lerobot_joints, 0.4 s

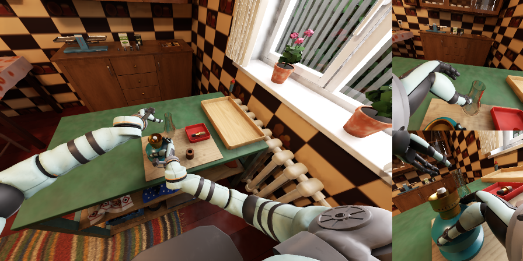R joints 26 12 -43 98 -26 -65 153, 538 -14 812, 68 61 -40, 69 -71 10, 81, tips 14 -13 102, 18 89 104, 3 90 105. L joints 72 34 -63 92 37 -66 145, 621 -36 922, 32 -70 -64, -91 -42 0, 56, tips 13 -5 105, 18 -74 106, 4 -74 105. Torso joints 206. Base. Camera 150 -38 1327, 62 -26 -74, -33 -94 5
{"right_j1.pos": 25.7, "right_j2.pos": 12.0, "right_j3.pos": -43.2, "right_j4.pos": 98.3, "right_j5.pos": -25.9, "right_j6.pos": -64.5, "right_j7.pos": 152.9, "right_grip.pos": 100, "right_thumb_x.pos": 14.1, "right_thumb_y.pos": -13.3, "right_thumb_z.pos": 102.3, "right_index_x.pos": 17.6, "right_index_y.pos": 89.3, "right_index_z.pos": 104.2, "right_middle_x.pos": 3.4, "right_middle_y.pos": 90.5, "right_middle_z.pos": 104.9, "left_j1.pos": 71.7, "left_j2.pos": 33.6, "left_j3.pos": -62.6, "left_j4.pos": 92.3, "left_j5.pos": 37.3, "left_j6.pos": -65.8, "left_j7.pos": 144.9, "left_grip.pos": 69, "left_thumb_x.pos": 12.6, "left_thumb_y.pos": -5.2, "left_thumb_z.pos": 104.9, "left_index_x.pos": 17.6, "left_index_y.pos": -73.6, "left_index_z.pos": 105.5, "left_middle_x.pos": 3.6, "left_middle_y.pos": -73.8, "left_middle_z.pos": 105.2, "t1.pos": 205.6, "forward.pos": 0.0, "left.pos": 0.0, "turn_left.pos": 0.0}

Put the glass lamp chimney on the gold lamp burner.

{"right_j1.pos": 25.9, "right_j2.pos": 12.0, "right_j3.pos": -43.3, "right_j4.pos": 97.2, "right_j5.pos": -26.1, "right_j6.pos": -64.1, "right_j7.pos": 153.3, "right_grip.pos": 94, "right_thumb_x.pos": 1.1, "right_thumb_y.pos": 23.1, "right_thumb_z.pos": 105.3, "right_index_x.pos": 17.5, "right_index_y.pos": 88.4, "right_index_z.pos": 104.3, "right_middle_x.pos": 1.6, "right_middle_y.pos": 56.4, "right_middle_z.pos": 102.8, "left_j1.pos": 72.9, "left_j2.pos": 30.4, "left_j3.pos": -64.5, "left_j4.pos": 87.3, "left_j5.pos": 35.2, "left_j6.pos": -63.4, "left_j7.pos": 145.3, "left_grip.pos": 70, "left_thumb_x.pos": 12.7, "left_thumb_y.pos": -5.0, "left_thumb_z.pos": 104.8, "left_index_x.pos": 17.6, "left_index_y.pos": -73.5, "left_index_z.pos": 105.2, "left_middle_x.pos": 3.6, "left_middle_y.pos": -74.2, "left_middle_z.pos": 105.3, "t1.pos": 204.7, "forward.pos": 0.0, "left.pos": -0.2, "turn_left.pos": 0.0}
